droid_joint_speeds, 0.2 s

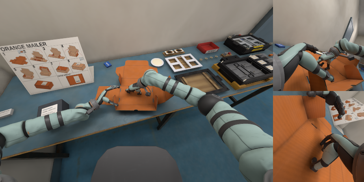R joints 61 27 -57 79 90 -64 -10, 508 21 1, 1 -1 -100, 19 98 -1, 32, tips 12 9 91, 13 70 91, 5 37 63. L joints 32 63 -61 110 55 28 48, 442 110 90, 7 -97 -23, -94 1 -34, 81, tips 16 15 102, 18 -90 104, 3 -91 105. Torso joints 204. Base. Head 0 46. Camera 155 0 554, 57 0 -82, 0 -100 0

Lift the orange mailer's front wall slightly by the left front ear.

[0.00, 0.00, 0.00, 0.00, 0.00, 0.00, 0.00, 0.56, 0.000, 0.000, 0.000, 0.000, 0.000, 0.000, 0.000, 0.000, 0.000, 0.38, -0.07, -0.27, -0.37, -0.34, 0.30, 0.48, 0.05, -0.003, -0.008, 0.000, 0.000, 0.000, 0.000, 0.000, 0.000, 0.000, 0.000, 0.000, 0.000, 0.00, 0.00, 0.00]
